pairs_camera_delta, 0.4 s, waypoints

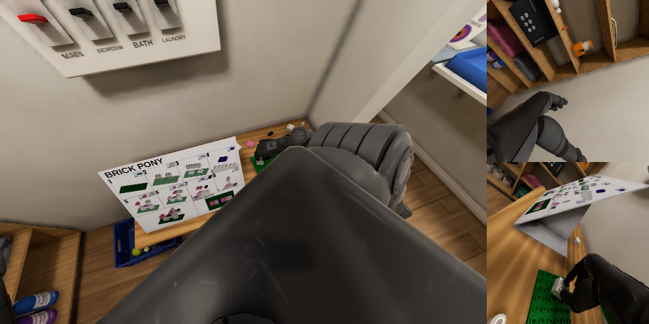R 83 -14 750, -15 34 93, -99 -4 -14, 2, tips 14 34 123, 16 59 125, 7 44 71, -10 41 63, -21 40 57. L -635 75 310, -52 -81 28, 81 -57 -15, 96, tips 15 12 123, 21 -106 124, 4 -106 125, -13 -107 122, -28 -104 102. Base. Head -44 62. Camera 1438, 0 -47 -88

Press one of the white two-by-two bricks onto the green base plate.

R: position x=+0 y=+7 z=+10 rotation rx=-0.4 ry=+3.9 rz=-2.1 grip=-2 thumb thumb_x=+1 thumb_y=+4 thumb_z=-1 index index_x=+1 index_y=-5 index_z=-1 middle middle_x=+0 middle_y=+0 middle_z=+1 ring ring_x=+0 ring_y=+0 ring_z=+0 little little_x=+0 little_y=+0 little_z=+0 | L: position x=-1 y=-1 z=+1 rotation rx=-0.1 ry=+0.0 rz=+0.0 | base forward=+0 left=+0 turn_left=+0.0 | head pan=+0.1 tilt=-0.1
